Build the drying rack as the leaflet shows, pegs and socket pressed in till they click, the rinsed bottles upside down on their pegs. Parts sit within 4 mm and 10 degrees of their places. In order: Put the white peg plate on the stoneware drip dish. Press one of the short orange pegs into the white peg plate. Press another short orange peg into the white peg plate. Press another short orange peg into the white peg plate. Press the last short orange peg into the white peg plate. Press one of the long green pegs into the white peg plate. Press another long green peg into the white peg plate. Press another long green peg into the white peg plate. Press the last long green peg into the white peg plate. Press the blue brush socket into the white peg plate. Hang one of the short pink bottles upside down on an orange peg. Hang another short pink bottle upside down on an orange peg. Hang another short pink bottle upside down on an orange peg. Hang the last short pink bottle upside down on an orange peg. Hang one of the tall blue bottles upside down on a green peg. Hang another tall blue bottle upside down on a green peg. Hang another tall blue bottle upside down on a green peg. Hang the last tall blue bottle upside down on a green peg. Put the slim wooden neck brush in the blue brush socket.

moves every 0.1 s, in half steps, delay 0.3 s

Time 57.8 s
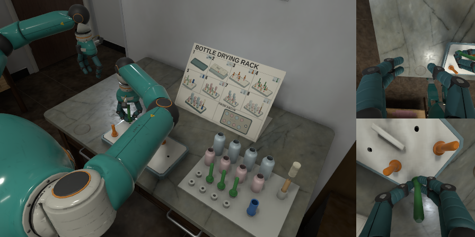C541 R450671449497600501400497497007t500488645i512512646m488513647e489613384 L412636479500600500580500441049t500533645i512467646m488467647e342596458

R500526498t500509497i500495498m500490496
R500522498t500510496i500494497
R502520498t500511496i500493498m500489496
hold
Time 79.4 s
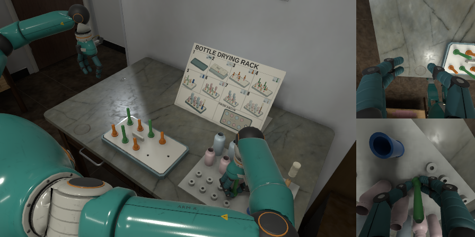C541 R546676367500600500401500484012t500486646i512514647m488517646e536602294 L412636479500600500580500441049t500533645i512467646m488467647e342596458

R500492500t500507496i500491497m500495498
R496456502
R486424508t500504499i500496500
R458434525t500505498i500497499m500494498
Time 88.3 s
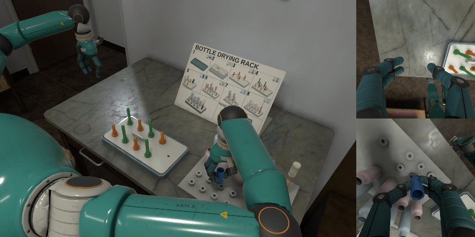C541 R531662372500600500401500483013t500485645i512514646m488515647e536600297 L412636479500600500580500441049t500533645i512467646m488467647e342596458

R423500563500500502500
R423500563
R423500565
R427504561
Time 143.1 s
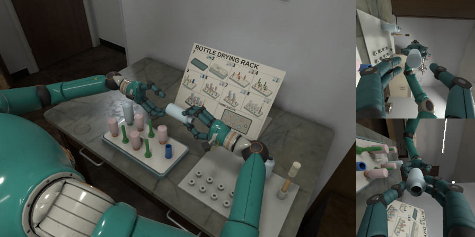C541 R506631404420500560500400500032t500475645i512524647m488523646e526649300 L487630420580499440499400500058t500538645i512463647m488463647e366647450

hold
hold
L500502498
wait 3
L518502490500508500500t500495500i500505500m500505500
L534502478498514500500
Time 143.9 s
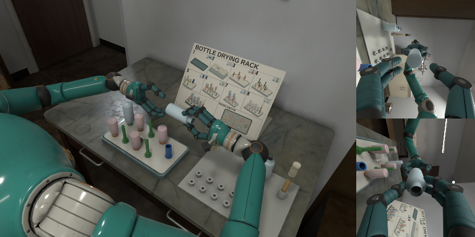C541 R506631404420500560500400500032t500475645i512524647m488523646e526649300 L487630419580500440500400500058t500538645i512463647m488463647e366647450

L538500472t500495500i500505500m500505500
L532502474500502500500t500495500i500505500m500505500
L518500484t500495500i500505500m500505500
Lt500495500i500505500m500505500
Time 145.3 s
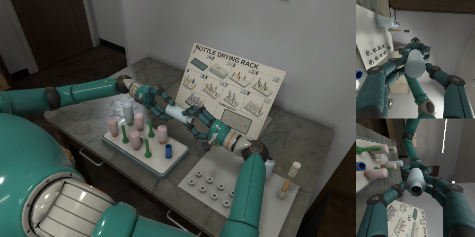C541 R506631404420500560500400500032t500474645i512524647m488523646e526649300 L495631413576499435499400501032t500525645i512475647m488476647e376648448

R504506498t500497500i500503500m500503500 L498504502t500486496m500511497
R526504480t500496500i500504500m500504500 L482502510508504506500i500512497
R550502463498500498500t500492500i500509500m500510500 L464498516520508512500
R560504467486504490500 L454494515532512518500
R560510479474508480500e530438480 L452494511538514524500t500485495
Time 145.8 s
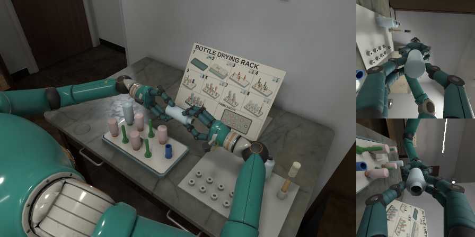C541 R506632404420500560500400500037t500472645i512526647m488525646e525649300 L494631413576499435499400501032t500525645i512475647m488477647e376648448

R558512489464510472500 L454494509542516527500
R556514493458512469500i500501500 L454494509542516527500
R556516497456514467500 L454492507542516527500
R554518499456514467500 L454496507542516527500
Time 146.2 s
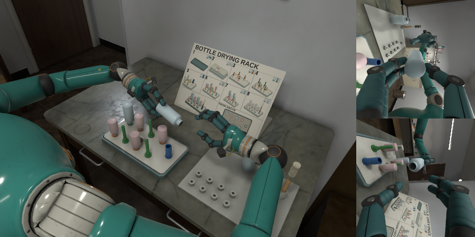C541 R520634397423517562490402514053t500465645i512535647m488534646e531637296 L484632416568528432514404475032t500525645i512475647m488477647e370629457

R556516497458514467500 L456494507544516527500
R556518497458514467500 L456494507544516527500e514420504
R554520499456514467500 L456494505544518527500
R554520499456514467500 L454496505542516527500
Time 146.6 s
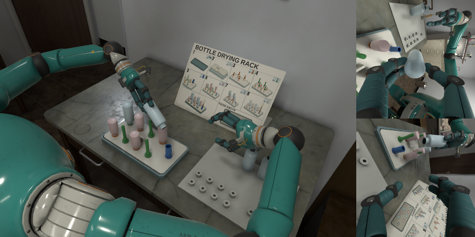C541 R531638397437551559471414543054t500464645i512535647m488535646e535625297 L474631418553558438526419447032t500525645i512475647m488476647e370615460

R554520499456512467500 L456496505542516527500
R552520499456512467500 L456496503542516527500
R552522501456514467500 L456496503542516525500
R552526501456514467500 L456498503542516525500
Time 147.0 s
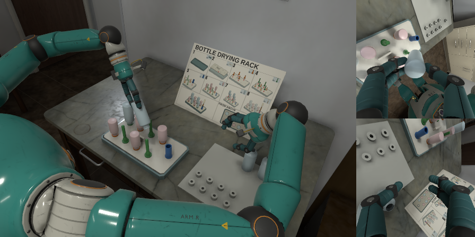C541 R545644396460581543459442570054t500464645i512535647m488535646e537615305 L464631420532584457531448421032t500525645i512475647m488476647e373600460

R548528501460512469500 L462508502538514524500
R540530501466510472500 L468514500532510520500
R522520502480506484500 L482510500518506512500
R506508500494500494500 L494504500
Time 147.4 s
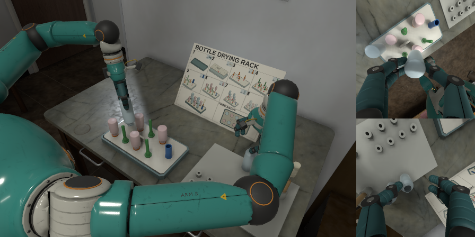C541 R559649396489599512458485589054t500464645i512535647m488535646e536609323 L452631421508599489527487404032t500525645i512475647m488477647e380588457

R500502500
hold
R500500500500500500500
R500500500
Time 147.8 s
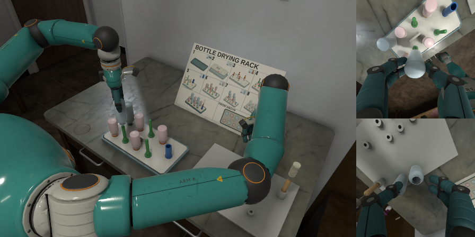C541 R564652395500600500460500592054t500464645i512535647m488535646e536609327 L448633422500600500523500403032t500525645i512475647m488476647e382586457

R498514500t500505500i500495500m500495500 L500508500
R498540502 L500522500502500500500
R498552502t500505500i500495500m500495500 L500538500e500510502
R500544500t500505500i500494500m500495500 L500548500
R500526500t500505500i500494500m500495500 L500552500
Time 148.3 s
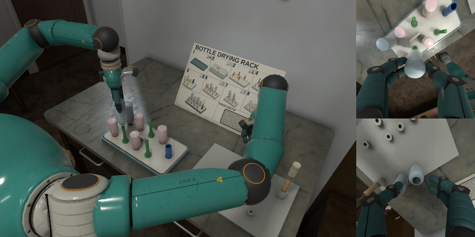C541 R564655396500600500460500592050t500466646i512533647m488533646e536611327 L448635422500600500524500403032t500525645i512475647m488476647e382587457

Rt500505500i500494500m500495500 L500554500
Rt500505500i500494500m500495500 L500550500
Rt500501500i500499500m500495500 L500540498
Rm500495500 L500534498
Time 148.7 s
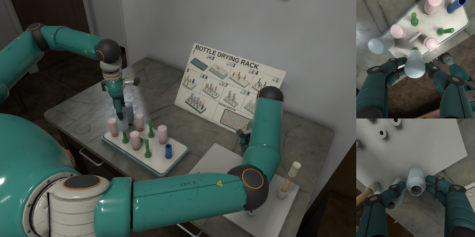C541 R563663396500600500460500592038t500472646i512527647m488527646e535614327 L448645422500600501524501403032t500525645i512475647m488476647e382592458

Rt500505499i500495499m500498500 L498530500
Rt500512496i500491497m500495498 L498522500
Rt500513496i500490497m500494498
Rm500493497
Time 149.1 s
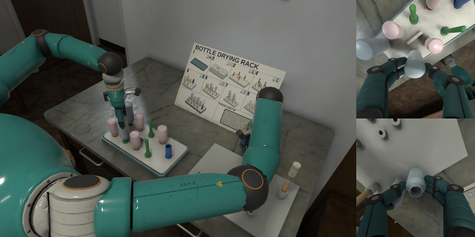C541 R564663396500600500460500592035t500472646i512525647m488524647e535614327 L448654422500600501524501403032t500525645i512475647m488476647e382597458

Rt500512497i500489497m500492498
hold
Rm500492498
Rm500491498
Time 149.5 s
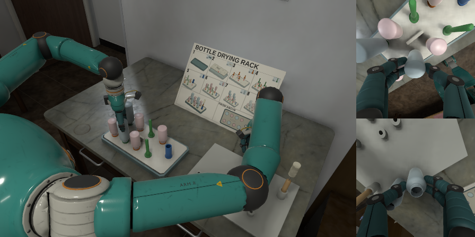C541 R564663396500600500460500592032t500475645i512525647m488524646e535614327 L448656422500600501524501403032t500525645i512475647m488476647e382598458

Rt500513496 L502498502
Ri500488497
hold
Rt500514496
Rm500490497
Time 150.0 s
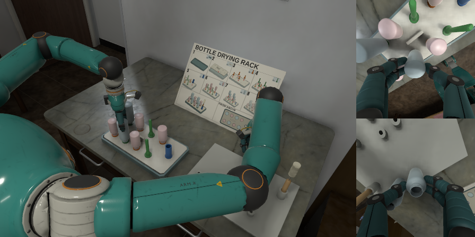C541 R564663396500600500460500592032t500475645i512525647m488524646e535614327 L448656422500600501524501403032t500525645i512475647m488476647e382598458

R498496500i500487496 Lt500489497i500510498m500509498
R488468502506498504500t500515495 Lt500496499i500503499m500503499
R476442504514496510500e506476476 Lt500501500i500499500m500499500
R462444504526492520500m500489497 Lt500502500i500498500m500498500
R452460505534490528500i500486496 L500492500t500503500i500497500m500497500
R448472505538488532500 L504462500t500504500i500496500m500496500
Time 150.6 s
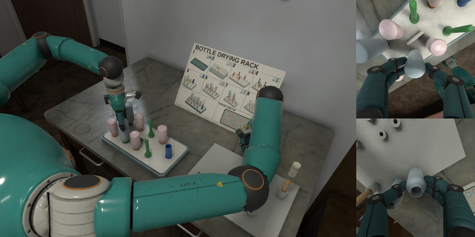C541 R562660396499600502459498591032t500475645i512524647m488524646e536613326 L448656422500600501524500403033t500525645i512475647m488476647e382598458

R444474507540488531500 L510434500498500498500t500511500i500489500m500488500
R442474507540488529500 L518444500482492488500i500491500
R442476507540488529500 L526468502464486476500
R444476509540488531500 L532480506458484473500
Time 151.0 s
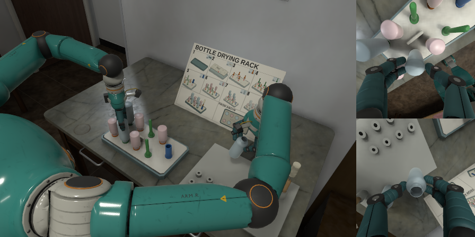C541 R550650398476593527456465582032t500475645i512524647m488523646e537613312 L449650422501600500524500403041t500529645i512471647m488472647e382594458

R442476509540486531500e494530462 L538482504456482473500m500499500e456532511
R442478509538486530500 L540486499456482473500e458538509
R444478509538488530500 L540486501458482471500e462544506
R442478509540488531500 L540486501458482471500
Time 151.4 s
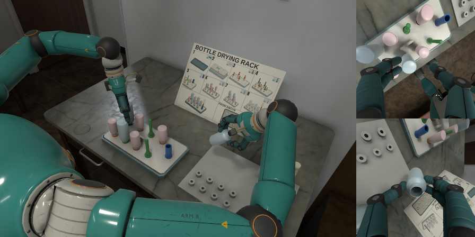C541 R538644399456577547460436566032t500475645i512524647m488523646e537618304 L455643422516597479530475408058t500538645i512463647m488463647e375597460

R442480509540488531500 L538486500458482471500
R442480509538488532500 L540488499456482471500
R440480511538488530500 L540488499456482471500
R440480513540488529500 L540488497456482471500
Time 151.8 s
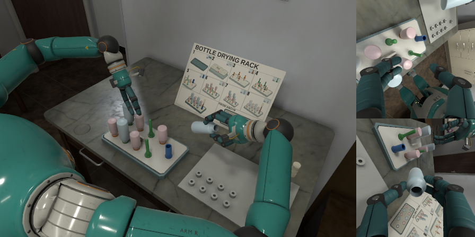C541 R522638402433543561474410536032t500475645i512524647m488523646e533631298 L466639421543576451532437430058t500538645i512463647m488463647e366609461

R444482511536488530500e466570518 L540488497458482471500
R466490506522492518500 L540490495458482471500
R488496502 L542490495456482471500
L542490495456482471500
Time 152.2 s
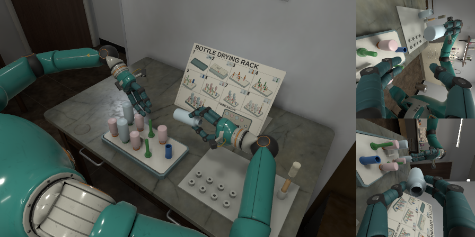C541 R509632404421508561495400506032t500475645i512524647m488523646e527647300 L475635420564545438523411459058t500538645i512463647m488463647e363624459

L538488496460484473500
L522494498476490482500
hold
hold
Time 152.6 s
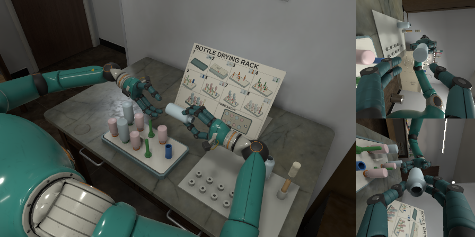C541 R506631404420500559500400500032t500475645i512524647m488523646e526649301 L485631420578508438505400493058t500538645i512463647m488463647e365644452

L500500498
hold
hold
L500500498
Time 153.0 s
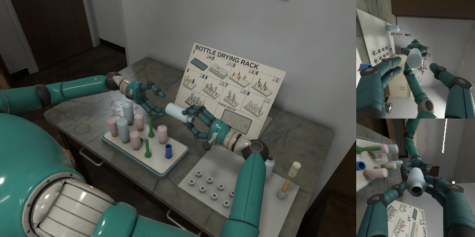C541 R506631404420500559500400500032t500475645i512524647m488523646e526649301 L487630419580500440500400500058t500538645i512463647m488463647e366646450

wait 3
L518502488498504498500t500495500i500505500m500505500
L534504478498508498500
L538502474t500495500i500505500m500505500
L532500476500502500500t500495500i500505500m500505500
L518500486t500495500i500505500m500505500
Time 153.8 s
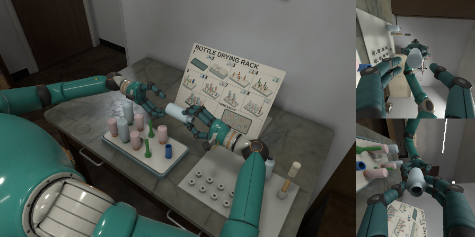C541 R506631404420500559500400500032t500475645i512524647m488523646e526649301 L489630417579499439499400501055t500536645i512465647m488465647e370648449

L506500496t500495500i500506500m500506500
Lt500495500i500506500m500506500
Lt500495500i500506500m500506500
Lt500495500i500506500m500506500
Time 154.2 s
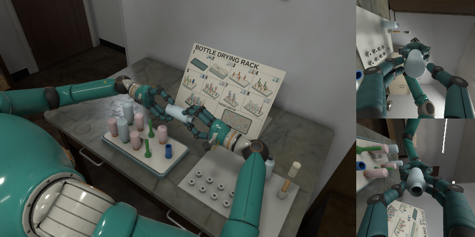C541 R506631404420500559500400500032t500475645i512524647m488523646e526649301 L495631413578499437499400501044t500531645i512470647m488470647e375648448

Lt500501500i500501500m500506500
Lt500495498i500505498m500504498
Lt500488496i500509497m500508497
Lt500482494i500512496m500510496
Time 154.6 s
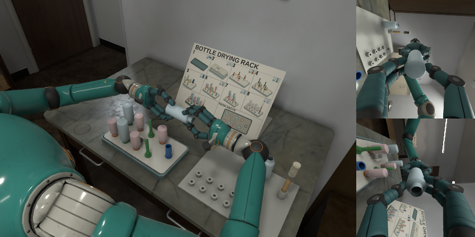C541 R506631404420500559500400500032t500475645i512524647m488523646e526649301 L495631413578499437499400501035t500528646i512475647m488476647e375647448

Lt500484495
Lm500511497
L498498502i500512497
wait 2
L500500502
hold
R502502498t500508498i500493499m500494499
R500504498t500501500i500499500m500499500 L498502502
Rt500498500i500501500m500501500 L498504502
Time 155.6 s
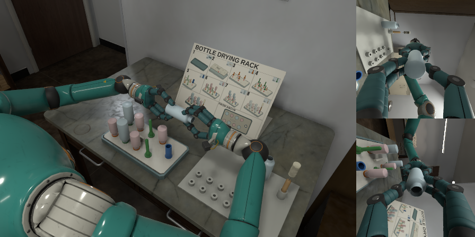C541 R506631404420500559500400500032t500475645i512524647m488523646e526649301 L495630413578499437499400501032t500525645i512476647m488477646e375647448

R500504500t500497500i500502500m500503500 L500504500
R514504490t500496500i500504500m500504500 L492502506504502502500
R536502472t500493500i500508500m500508500 L480500516512506508500
R554502463496500494500t500492500i500508499m500508500 L474496522524510516500
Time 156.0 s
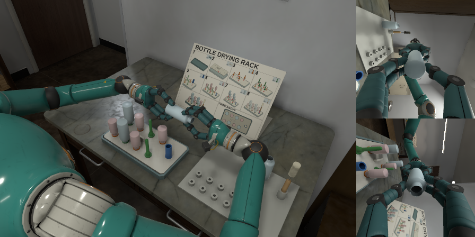C541 R506631404420500559500400500035t500474646i512526647m488525647e526649301 L495631414578499437499400501032t500525645i512476647m488477646e375648448

R564508469486500482500 L476496518536514524500
R568512477478500470500e532432498 L480496516540516527500
R570514483470500464500i500501500 L482494518542516527500
R572516485465500458500 L482494516542516527500
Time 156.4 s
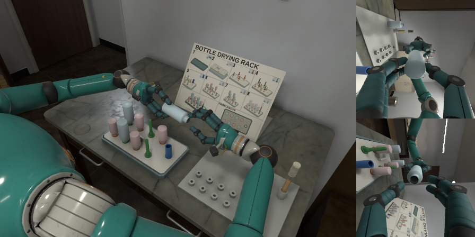C541 R515633398420505560496400503050t500466646i512533647m488533647e528644298 L490631417574514434507401487032t500525645i512476647m488477646e373636454

R572516485465500456500 L482494516542516527500
R570518487465500458500 L482494514542516527500
R570518487465500456500 L482494514544516527500
R570518487465500456500 L482496514544516527500
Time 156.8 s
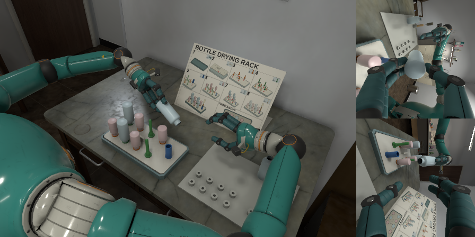C541 R529637395425536556472407522054t500464646i512535647m488534647e533632300 L486631420561545435521412458032t500525645i512476647m488477646e376621458

R570520487465500456500 L482496514542516527500
R570520487465502456500 L484496512542516527500
R570520489465502456500 L484496512544518527500e542436479
R568522489465500456500 L482496510544518527500e542438475
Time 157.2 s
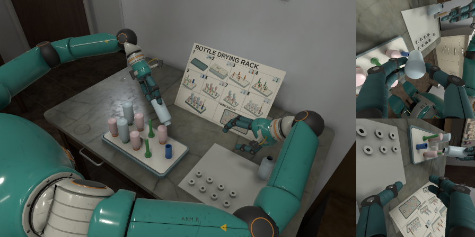C541 R546641392443570543444429543054t500464646i512535647m488534647e536619308 L482631424541576449530436429032t500525645i512476647m488477646e384604458

R568524489463500456500 L482498510542516527500
R566524491465500456500 L484500510540514525500
R560532491469500460500 L486514510536512524500
R544526493478500470500 L490512506526510516500
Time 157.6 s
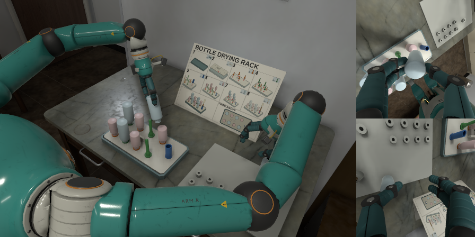C541 R564647389475595519426469559054t500464646i512535647m488534647e537610320 L476631428516596478529474408032t500525645i512476647m488477646e395588452

R518514498 L496506502
R502504502
hold
hold
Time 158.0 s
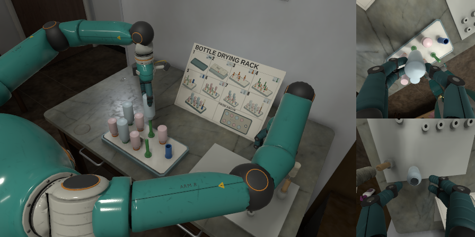C541 R576652386500600500422500562054t500464646i512535647m488534647e536609325 L473633430501600500523500403032t500525645i512476647m488477646e400585449

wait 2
R500502500 L500502498
hold
R498502500
hold
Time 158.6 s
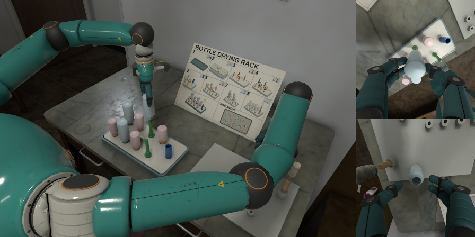C541 R576652387500600500422500562054t500464646i512535647m488534647e536609325 L473633430501600500523499403032t500525645i512476647m488477646e400585449

R500500500
R500504500t500504500i500496500m500496500 L500502500
R500526500t500505500i500495500m500495500 L500516502504500500500
R500548502t500505500i500495500m500495500 L500530502
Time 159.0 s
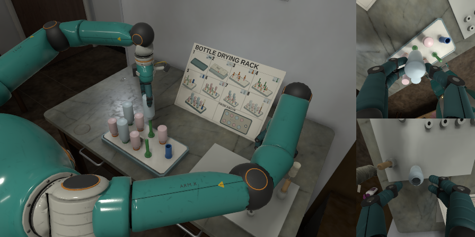C541 R576653387500600500422500563054t500464646i512535647m488534647e536609325 L473633430501600500523499403032t500525645i512476647m488477646e401585449

R502548502t500505500i500495500m500495500 L502544500502500500500
R502532500t500505500i500495500m500495500 L500550500
R500516500t500506500i500495500m500494500 L498554500
Rt500506500i500495500m500494500 L500552500
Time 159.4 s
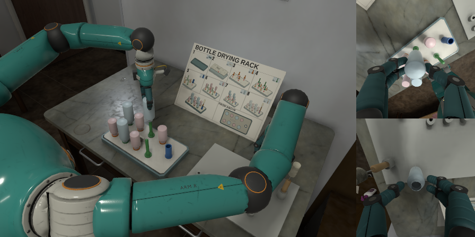C541 R576661387500600500422500562043t500469646i512530647m488530647e536613325 L474639430501600501523501403032t500525645i512476647m488477646e401588449

Rt500506500i500495500m500494500 L500546500
R500500500t500501500i500499500m500499500 L500538500
Rt500507497i500495498m500495498 L500532502
Rt500513495i500491497m500490496 L500526500
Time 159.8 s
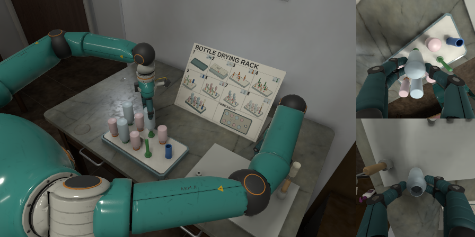C541 R576663387500600500422500562035t500473646i512526647m488525647e536614324 L473650430500600501523501403032t500525645i512476647m488477646e401592450

Rt500517494i500488496m500487496 L500516500
hold
hold
hold
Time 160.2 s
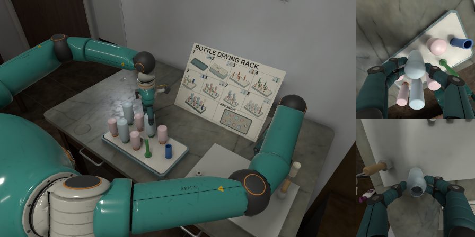C541 R576663387500600500422500562032t500475645i512525646m488524646e536614324 L474656430501600501523501403032t500525645i512476647m488477646e401597451

Li500513496
hold
R500498500 L500498502
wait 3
R484466504506500508500 Lt500493498i500507498m500506498
R466434508514500518500e504474484 Lt500499500i500501500m500501500
R446438513524500528500e508480474 L498498500t500501500i500498500m500498500
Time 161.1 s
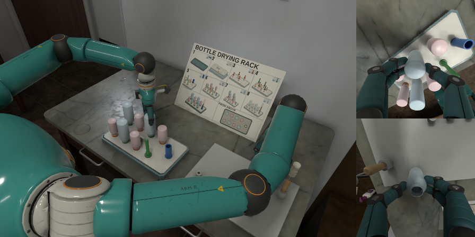C541 R576662387500600500422500562032t500475645i512525646m488524646e536614324 L474656431501600501523501403032t500525645i512476647m488477646e401596451

R430462517530500538500 L500492498t500502500i500497500m500497500
R422472519533498544500 L504462498t500503500i500496500m500496500
R420472519535498546500 L506432496498498498500t500508500i500492500m500491500
R420472519537500544500 L506442496482492488500t500510500i500490500m500489500
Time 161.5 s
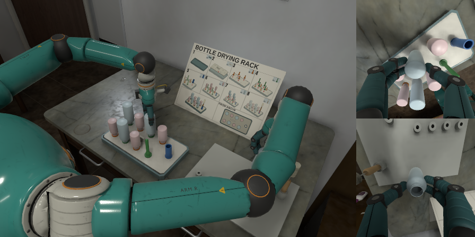C541 R569652389487599510423484561032t500475645i512525646m488524646e537610321 L473656431501600501523501403035t500527645i512475647m488476647e401596451

R420474521537500544500 L506468498466486476500
R420474523535500546500 L506484498458484473500e440528531
R418476523535500546500 L510484494456484471500
R418476521535500544500 L512484492456482471500
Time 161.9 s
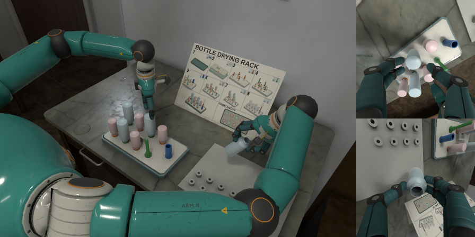C541 R550646393457584533434446551032t500475645i512525646m488524646e537616312 L475645430505600496526495404049t500534645i512468647m488468647e399592451

R418476519537500546500e484560470 L512486492456482471500
R420476521535500544500 L512486492456484473500
R418478523535500544500 L512486490456484473500
R416478523535500544500 L512486490456482471500
